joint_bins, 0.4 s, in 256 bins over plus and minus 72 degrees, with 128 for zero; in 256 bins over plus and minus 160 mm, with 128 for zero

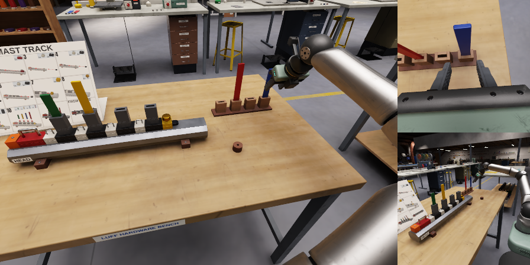R joints -102 -59 -79 84 -67 65 12, 628 -258 979, 61 2 -79, 3 -100 0, 46. Torso joints 310. Base. Head -10 41. Camera 16 136 1330, 74 -13 -66, -17 -99 0

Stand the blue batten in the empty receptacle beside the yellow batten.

126 127 126 125 127 127 127 107 128 128 128 128 128 128
